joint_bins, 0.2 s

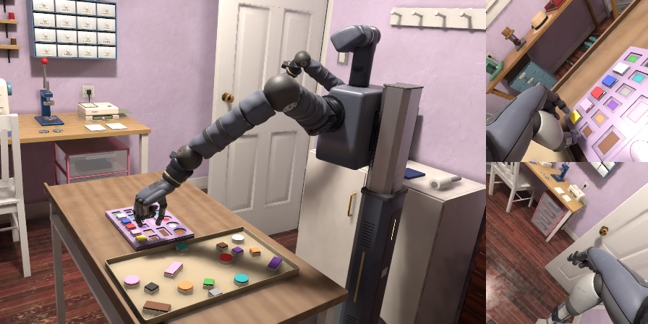R joints 84 44 -55 111 -117 102 -124, 541 -184 313, 0 0 -100, 100 0 0, 96, tips 15 -12 123, 21 106 124, 4 106 125, -13 107 122, -28 104 102. L joints 39 117 -84 97 57 -27 82, 250 738 71, 0 0 -100, -44 -90 0, 20, tips 15 -23 124, 15 -71 126, 6 -45 73, -10 -40 65, -22 -39 59. Torso joints 664. Camera -649 1389 616, 63 -72 -30, -73 -67 8

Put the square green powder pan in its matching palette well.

128 128 128 128 128 128 128 255 128 128 128 128 128 128 128 128 128 128 128 128 128 128 128 130 145 102 131 121 164 121 54 128 128 128 128 128 128 128 129 128 128 128 128 128 128 128 128
